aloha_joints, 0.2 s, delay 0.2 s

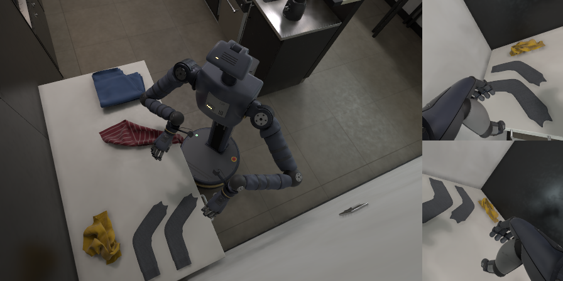R joints 26 33 -51 142 -1 -100 58, 430 -117 981, 26 0 -97, 97 1 26, 49, tips 15 15 124, 21 79 125, 4 79 125, -13 80 122, -28 82 109. L joints 41 60 -39 122 52 -72 48, 520 233 1022, 4 -17 -99, -99 8 -6, 59, tips 15 -10 124, 21 -84 125, 4 -84 125, -12 -85 122, -27 -87 110. Torso joints 741. Base. Camera 776 247 2252, -40 -14 -90, -54 83 11
[0.724, 1.043, -0.673, 2.135, 0.904, -1.264, 0.833, 0.62, 0.015, -0.010, 0.124, 0.021, -0.084, 0.125, 0.004, -0.084, 0.125, -0.012, -0.085, 0.122, -0.027, -0.087, 0.110, 0.454, 0.584, -0.889, 2.481, -0.026, -1.752, 1.007, 0.51, 0.015, 0.015, 0.124, 0.021, 0.079, 0.125, 0.004, 0.079, 0.125, -0.013, 0.080, 0.122, -0.028, 0.082, 0.109, 0.741, 0.000, 0.000, 0.000]

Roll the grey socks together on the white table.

[0.722, 1.050, -0.670, 2.151, 0.903, -1.267, 0.842, 0.62, 0.015, -0.009, 0.124, 0.021, -0.084, 0.125, 0.004, -0.084, 0.125, -0.012, -0.085, 0.122, -0.027, -0.087, 0.110, 0.451, 0.587, -0.892, 2.494, -0.032, -1.758, 1.009, 0.51, 0.015, 0.014, 0.124, 0.021, 0.080, 0.125, 0.004, 0.079, 0.125, -0.013, 0.080, 0.122, -0.028, 0.082, 0.109, 0.741, 0.063, 0.002, 0.071]
